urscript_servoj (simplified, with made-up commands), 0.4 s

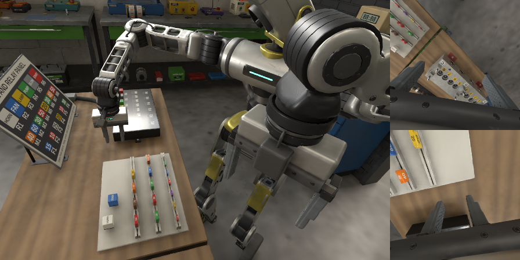R joints 98 72 -117 105 -93 71 -23, 395 -370 83, 0 0 -100, 83 -55 0, 42. L joints 122 37 -100 85 -66 102 -132, 464 192 368, 0 0 -100, 0 100 0, 110. Torso joints 430. Base. Camera 695 229 634, -62 -48 -62, -65 75 8
right: servoj([1.7092, 1.2626, -2.0389, 1.8405, -1.6221, 1.2401, -0.4098])
right: rq_move(158)
left: servoj([2.1220, 0.6543, -1.7376, 1.4846, -1.1512, 1.7801, -2.3036])
left: rq_move(0)
set_torso([0.430])
set_base([0.000, 0.000, 0.0000])

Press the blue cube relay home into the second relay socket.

right: servoj([1.6374, 0.8978, -1.9615, 1.6361, -1.5498, 1.2299, -0.2603])
left: servoj([2.1215, 0.6543, -1.7373, 1.4836, -1.1506, 1.7806, -2.3042])
set_base([0.000, 0.000, 0.0001])
